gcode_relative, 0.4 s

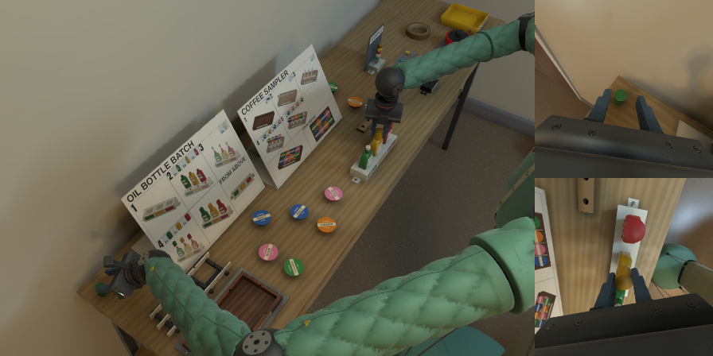R 565 -315 120, 0 0 -100, -95 -30 0, 26. L 1001 524 70, 76 23 -61, 30 -96 0, 44. Base. Camera 280 895 1270, 33 -57 -75, -87 -50 -1

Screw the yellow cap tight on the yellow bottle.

T1 G91 G1 X0.8 Y-0.1 Z-0.5 A-0.1 B-0.1 C-44.6 S0.0
